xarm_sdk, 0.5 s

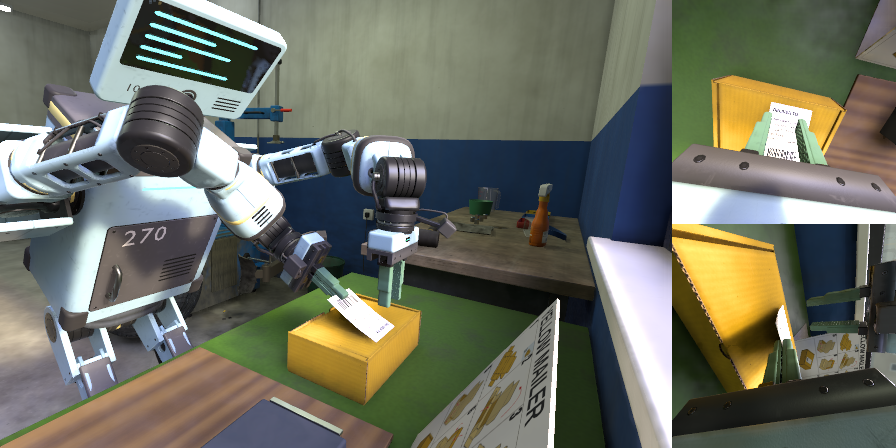R 526 84 124, 87 0 -49, 49 0 87, 0. L 621 98 142, 0 0 -100, 0 -100 0, 34. Base. Camera 863 -469 375, -53 83 -18, 84 54 5
right.set_servo_cartesian([526.4, 83.6, 124.0, 119.4, 0.1, 90.0])
right.set_gripper_position(0)
left.set_servo_cartesian([621.2, 98.3, 142.0, 180.0, 0.2, 0.0])
left.set_gripper_position(263)
base.move(0.0, 0.0, 0.0)

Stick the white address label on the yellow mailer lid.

right.set_servo_cartesian([516.6, 84.0, 98.5, 117.3, 0.2, 90.0])
right.set_gripper_position(1)
left.set_servo_cartesian([611.0, 86.1, 90.4, 179.9, 0.2, -0.1])
